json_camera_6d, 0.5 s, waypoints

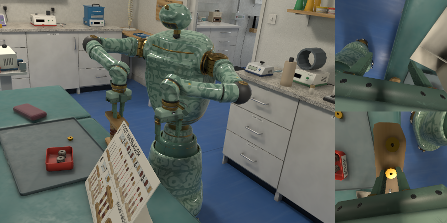R -231 16 1490, -9 92 37, 75 -19 64, 24. L 1 97 1287, -7 93 36, -82 15 -55, 88. Base. Camera 1463, 8 -92 -37
{"right": {"position": [-0.231, 0.016, 1.490], "rotation": [-0.659, -0.337, 0.672, 0.746, -0.187, 0.639], "gripper": 0.024}, "left": {"position": [0.001, 0.097, 1.287], "rotation": [0.569, 0.338, -0.750, -0.819, 0.154, -0.552], "gripper": 0.088}, "base": [0.000, 0.000, 0.000]}

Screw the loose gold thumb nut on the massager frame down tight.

{"right": {"position": [-0.230, 0.015, 1.489], "rotation": [0.341, -0.320, 0.884, 0.936, 0.203, -0.288], "gripper": 0.021}, "left": {"position": [0.001, 0.097, 1.287], "rotation": [0.569, 0.338, -0.750, -0.819, 0.154, -0.552], "gripper": 0.088}, "base": [0.000, 0.000, 0.000]}
